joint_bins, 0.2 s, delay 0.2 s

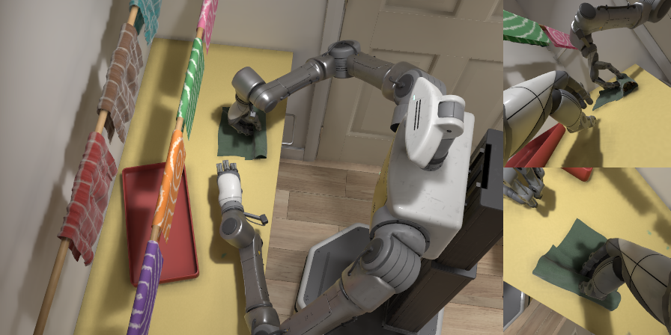R joints 33 45 -39 115 55 -102 45, 531 -244 789, -53 -11 -84, 83 16 -54, 12, tips 16 34 133, 25 60 135, 6 64 134, -11 65 131. L joints 32 37 -67 102 -15 -3 60, 553 -57 803, 29 -60 -74, -32 67 -67, 24, tips 15 -31 134, 25 -71 135, 6 -71 135, -11 -71 131. Torso joints 675. Base. Camera 265 745 2441, 13 -46 -88, -96 -27 0

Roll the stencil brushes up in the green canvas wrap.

143 130 114 114 148 126 129 0 128 129 128 128 128 128 128 127 128 128 128 128 128 128 128 128 128 128 128 61 128 128 128 128 128 128 128 128 128 128 128 128 127 128 128 128
